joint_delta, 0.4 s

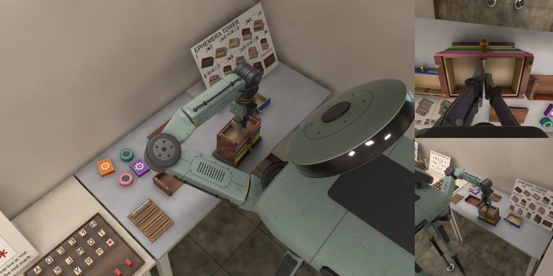R joints -33 107 72 126 -113 -94 80, 526 -200 947, 2 1 -100, -6 100 0, 2. Torso joints 621. Base. Camera 56 503 2005, 39 -44 -81, -74 -67 0

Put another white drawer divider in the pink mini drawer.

R500495514503510509502498 B500500500
